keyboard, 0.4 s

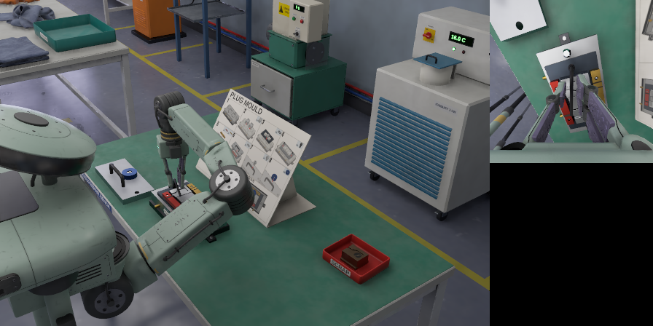R -208 875 1404, 0 100 0, 95 0 30, 18. Base. Camera 984, 0 50 86, 100 0 0

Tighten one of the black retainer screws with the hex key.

> r16 e8 x18
